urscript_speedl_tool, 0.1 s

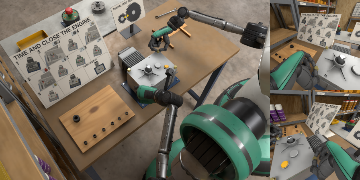R 120 920 754, -5 82 -57, -99 1 10, 2, tips 18 35 105, 19 60 107, 7 43 72, -10 41 64, -22 39 58. L 54 921 539, 6 82 57, 100 0 -10, 2, tips 18 -34 106, 19 -59 109, 6 -44 69, -10 -40 61, -21 -40 55. Base. Camera 1926, 0 87 50, 100 0 0

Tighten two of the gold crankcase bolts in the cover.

speedl(in_tool([0.000, 0.000, 0.000, -0.72, 0.02, 1.07]), a=5) # right
rq_move(255) # right
set_thumb([0.000, 0.000, 0.000]) # right
set_index([0.000, -0.015, -0.005]) # right
set_middle([0.000, 0.000, 0.000]) # right
set_ring([0.000, 0.000, 0.000]) # right
set_little([0.008, 0.000, -0.010]) # right
speedl(in_tool([0.004, 0.003, 0.003, -0.76, -0.04, 1.07]), a=5) # left
rq_move(255) # left
set_thumb([0.000, 0.000, 0.000]) # left
set_index([0.003, 0.000, -0.009]) # left
set_middle([0.000, 0.000, -0.010]) # left
set_ring([0.000, 0.000, 0.000]) # left
set_little([-0.003, -0.001, -0.015]) # left
set_base([0.000, 0.000, 0.00])
